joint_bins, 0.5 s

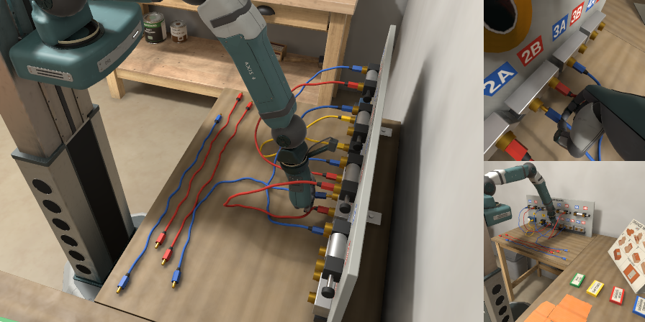R joints 6 71 82 14 89, 656 -26 51, 23 58 -78, 7 -81 -58, 0, tips 18 35 107, 19 50 108, 6 45 62. Torso joints 862. Base. Camera 694 -741 874, -21 67 -71, 95 30 0

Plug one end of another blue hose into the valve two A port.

128 124 140 120 128 0 128 128 128 128 128 128 128 128 128 128 128 128 128
